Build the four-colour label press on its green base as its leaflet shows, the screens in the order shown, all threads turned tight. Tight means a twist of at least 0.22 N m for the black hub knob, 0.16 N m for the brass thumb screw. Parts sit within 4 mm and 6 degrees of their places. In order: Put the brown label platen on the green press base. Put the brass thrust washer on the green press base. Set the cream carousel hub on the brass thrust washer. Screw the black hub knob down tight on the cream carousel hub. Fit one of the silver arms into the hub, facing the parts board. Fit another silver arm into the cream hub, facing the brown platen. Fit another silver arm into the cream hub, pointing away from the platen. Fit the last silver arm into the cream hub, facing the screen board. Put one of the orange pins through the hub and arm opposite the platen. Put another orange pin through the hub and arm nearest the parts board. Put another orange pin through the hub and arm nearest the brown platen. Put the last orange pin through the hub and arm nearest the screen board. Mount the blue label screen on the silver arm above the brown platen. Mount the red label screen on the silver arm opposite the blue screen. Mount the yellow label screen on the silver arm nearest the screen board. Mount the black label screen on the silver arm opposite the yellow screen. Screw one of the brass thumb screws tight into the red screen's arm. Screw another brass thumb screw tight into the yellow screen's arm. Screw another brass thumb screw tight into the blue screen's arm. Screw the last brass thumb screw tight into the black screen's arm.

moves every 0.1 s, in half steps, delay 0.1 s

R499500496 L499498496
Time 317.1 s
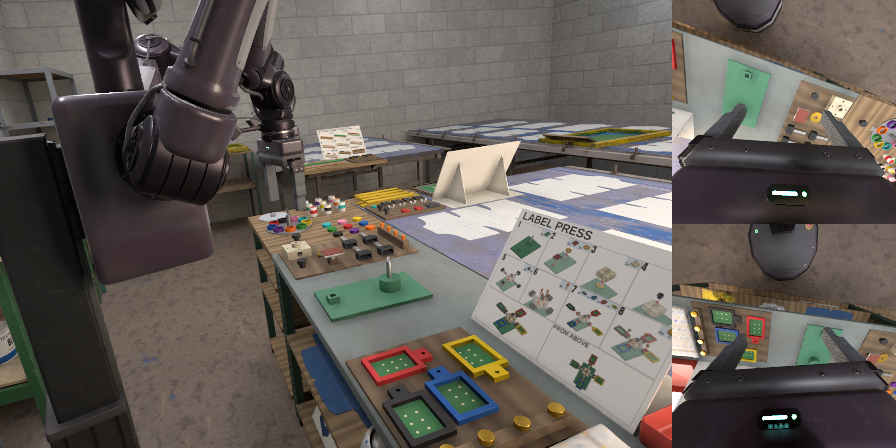C517 R471551457500600500446500584110e486449385 L461551550500600500446500584110e388468535

B500502498
B501508493
B503516486
R497498504 B505523479
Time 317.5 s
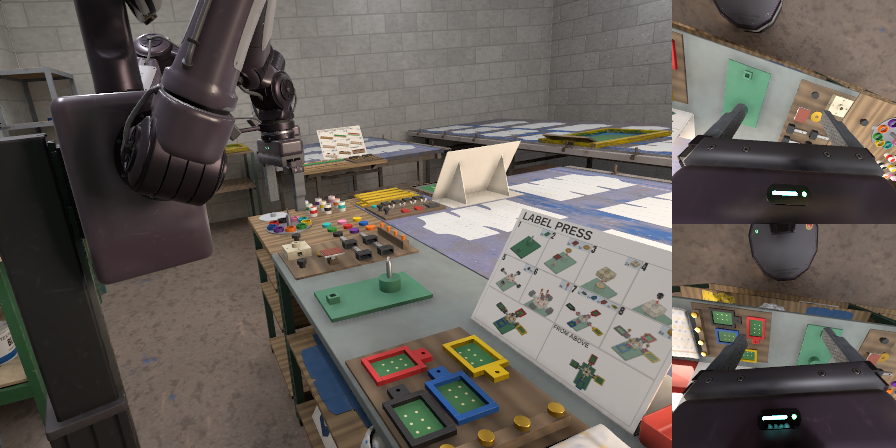C517 R471551458500600500448500585110e483449387 L463551551500600500448500585110e389468539

B507530474
B508537468
B509542462
B510547458
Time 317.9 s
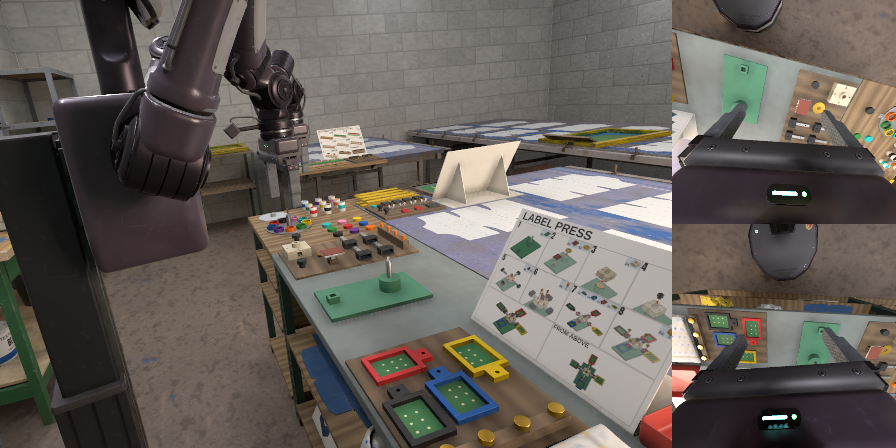C517 R469551466500600500455500589110e477449392 L469551559500600500455500589110e394468550

B511551455
B512554452
B513555450
B513556449
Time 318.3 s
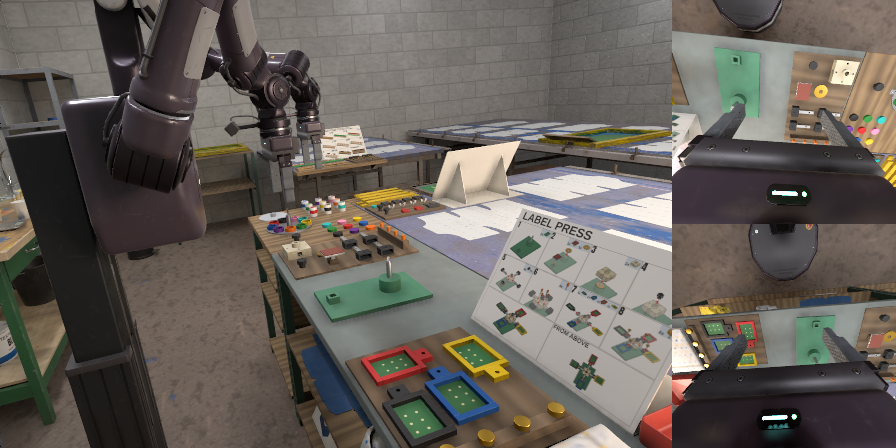C517 R467551480500600500470500595110e462449407 L482551572500600500470500595110e408468577

B513556450
B513555451
B512553453
B511550455
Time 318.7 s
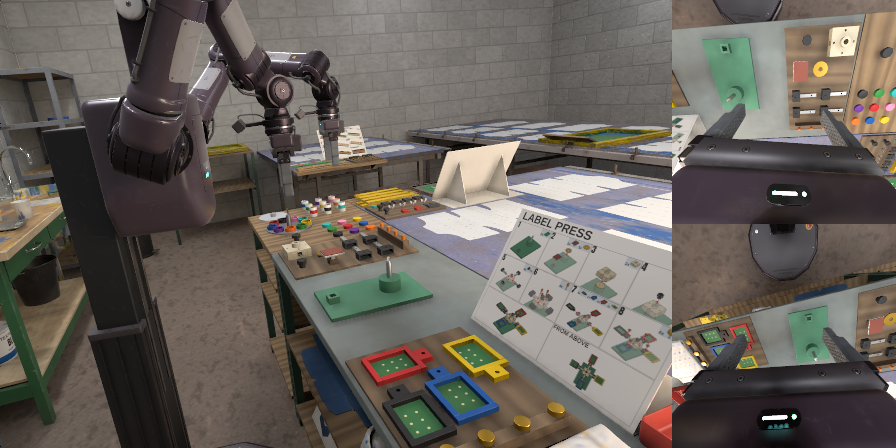C517 R468551494500600500485500599110e452449422 L497551583500600500485500599110e424468599

B510546459
B509540464
L499498496 B507534469
B506528475
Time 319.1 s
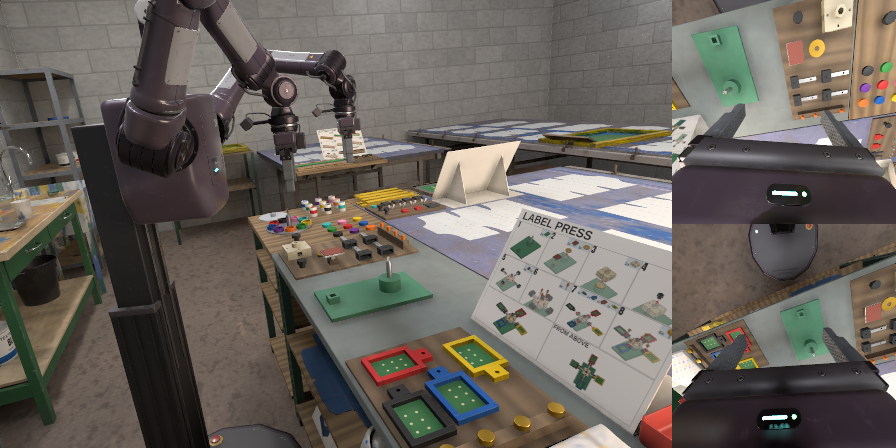C517 R469551503500600500495500600110e447449432 L507551588500600500495500600110e435468610

B504522481
B503514488
B501506494
hold
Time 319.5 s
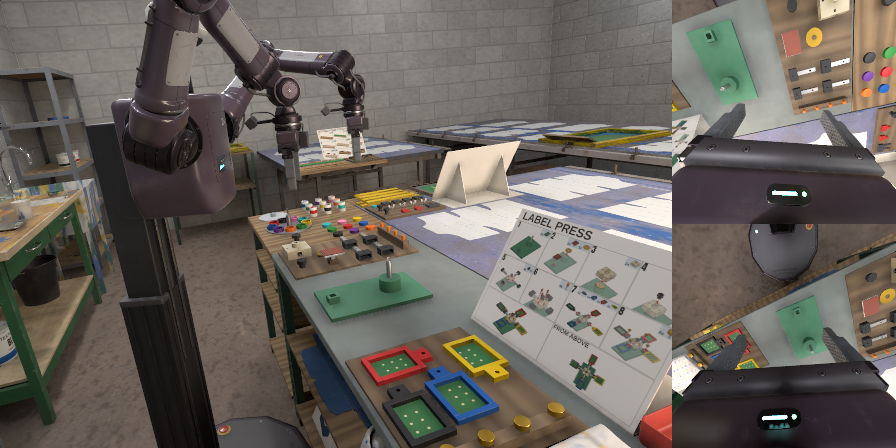C517 R471551508500600500500500600110e443449439 L513551591500600500500500600110e443468617

hold
hold
hold
hold
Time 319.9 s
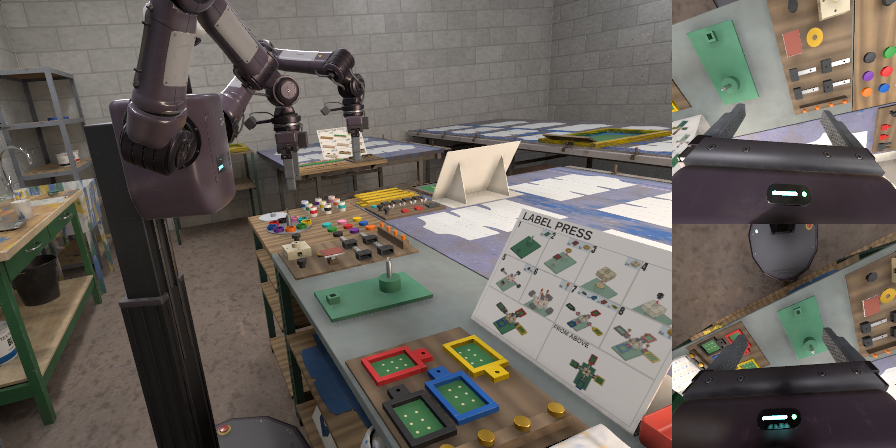C517 R470551507500600500500500600110e443449439 L513551590500600500500500600110e444468618

R500504488500504500500
R502510470500512500500
R505526444500522500500e516520460 L497496494
R510544423500528500460e528536443
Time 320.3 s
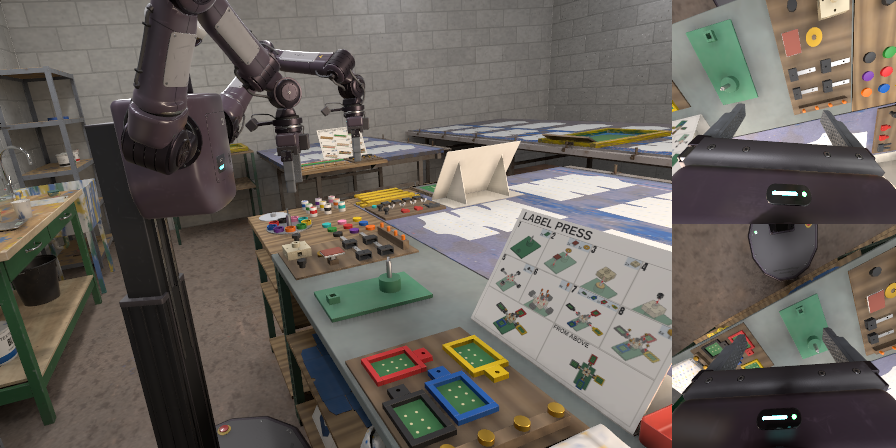C517 R471553503500600500507500600110e443450437 L513551591500600500500500600110e444468618

R514558411500534500500e534550430
R515564407500538498500e526556429
R513564407500538498500e523566422
R513564405500540500500e522590410
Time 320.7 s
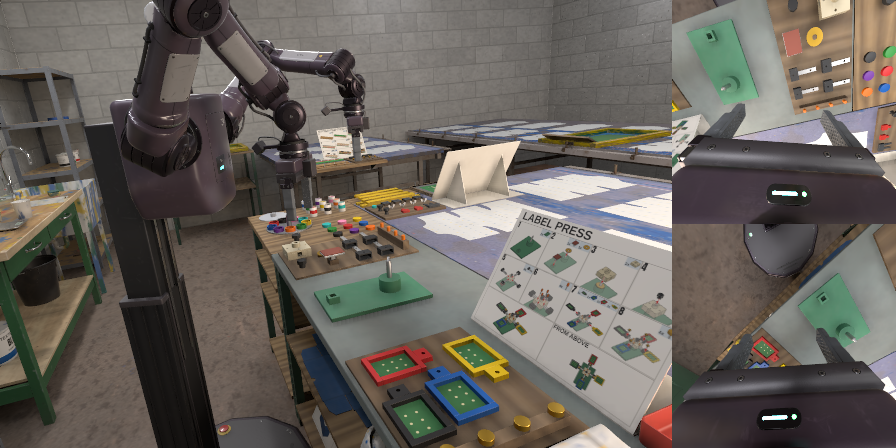C517 R475566484500600500533500594085e449460422 L513551590500600500500500600110e444468618

R513566403498540500500e510602409
R513566401498538498500e489592420
R515564401498540498500e473586428
R515560403498540500500e462574436
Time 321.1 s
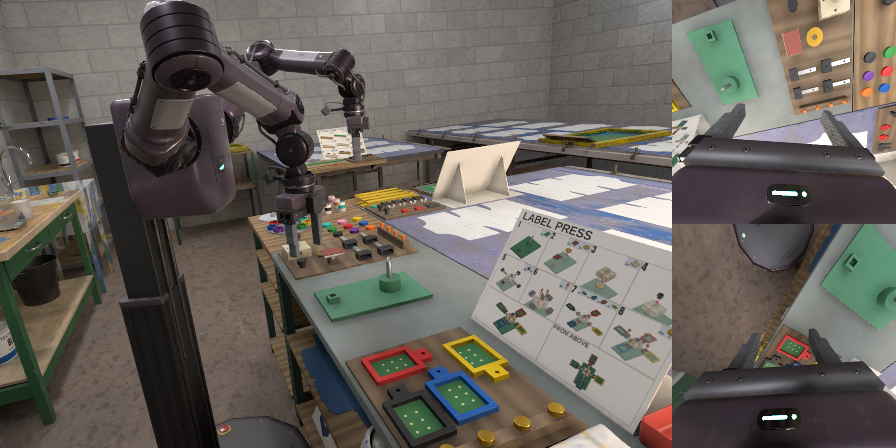C517 R478581462500600501560500580070e450481402 L513551590500600500500500600110e444468618

R514554409500536500500e456566450
R515544421500534498500e455560458
R510530441498526498500e469546474
R507516463498516498500
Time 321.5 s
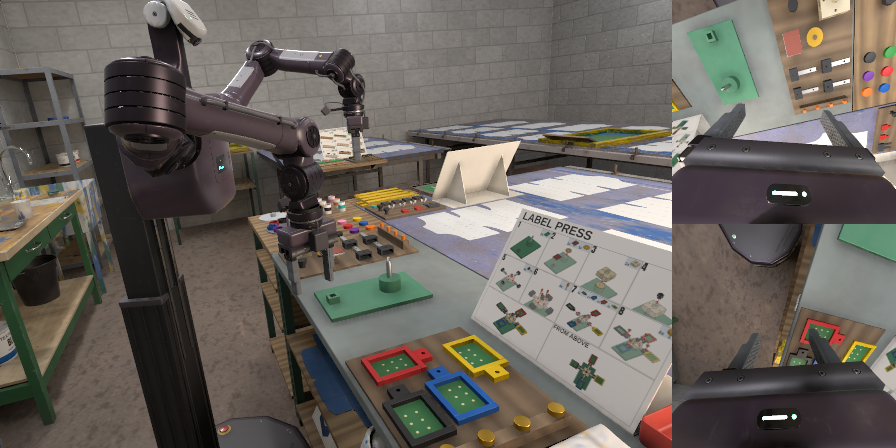C517 R481592444499600501579500561070e440497389 L513551590500600500500500600110e444468618

R504506482
R501500496498502500500
hold
hold
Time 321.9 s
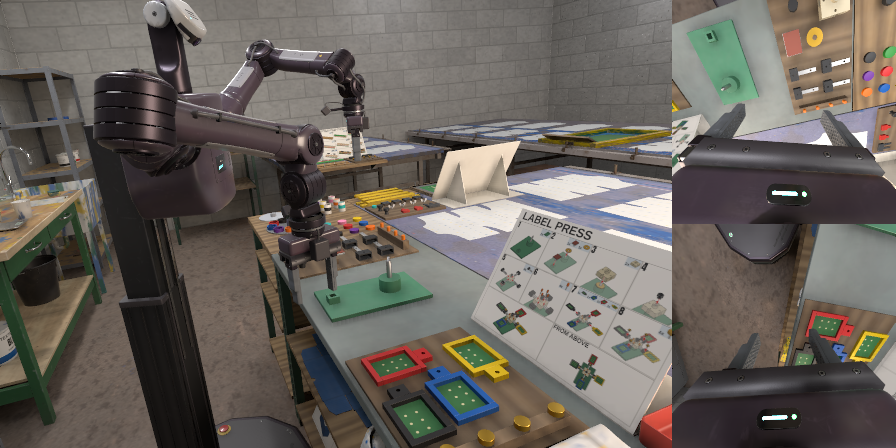C517 R482594440500600500582500557070e437500387 L513551590500600500500500600110e444468618

hold
hold
R496498499
hold
hold
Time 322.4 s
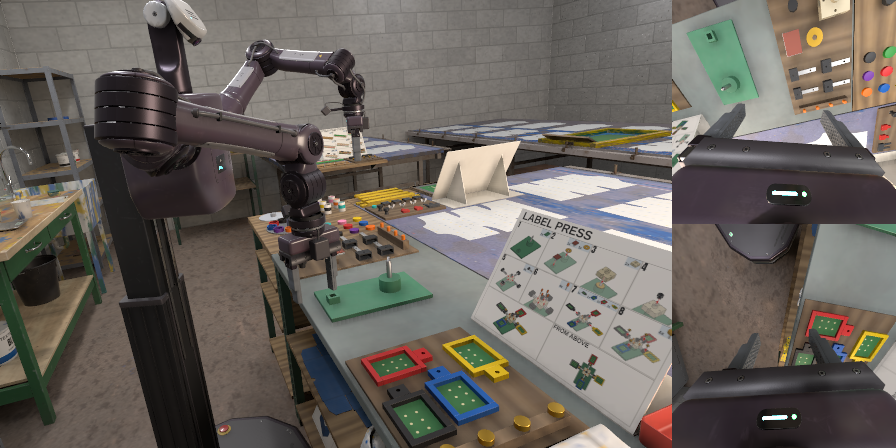C517 R482594440500600500582500557070e437500387 L513551590500600500500500600110e444468618

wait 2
L495498505
L494498515500502498500
L495500526500504498500
L493500535500506498500
